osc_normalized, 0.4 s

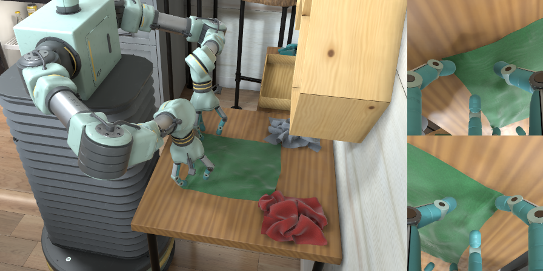R 417 -169 35, 13 16 -98, -98 14 -11, 57, tips 0 -36 147, 33 19 147, -31 18 147. L 416 38 36, 14 -15 -98, 98 14 12, 57, tips 0 36 147, 33 -19 147, -31 -18 147. Base. Camera 618 -999 846, -16 77 -62, 98 20 0

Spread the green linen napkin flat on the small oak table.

[0.028, -0.076, 0.003, -0.120, 0.050, 0.354, 0.20, 0.000, 0.000, 0.000, 0.000, -0.006, -0.002, 0.000, 0.000, 0.000, 0.027, 0.075, -0.003, 0.115, 0.039, -0.354, 0.20, 0.000, 0.006, 0.000, 0.002, 0.002, 0.002, 0.000, 0.000, 0.000, 0.000, 0.000, 0.000]
